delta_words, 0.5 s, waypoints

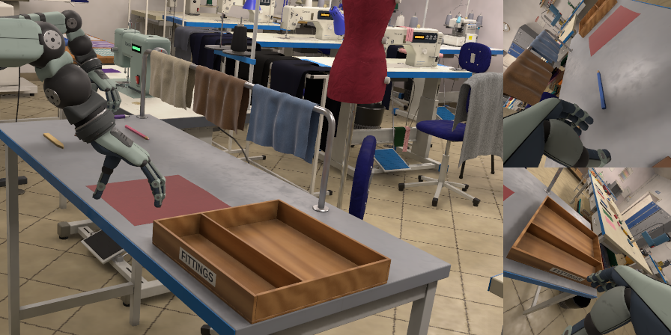R -168 380 1003, 0 100 0, 100 0 5, 81, tips 13 -10 103, 18 89 104, 3 90 105, -11 90 102. L -401 449 1877, 0 100 0, -90 0 44, 41, tips 13 -11 105, 18 -65 106, 4 -65 106, -10 -65 102. Base. Camera 1354, 3 30 95, 100 -9 0

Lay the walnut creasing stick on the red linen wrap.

R down 1 L left 29 down 33 away 62 cw 4 close 9t500493500i500504500m500504500r500502500 B500500500
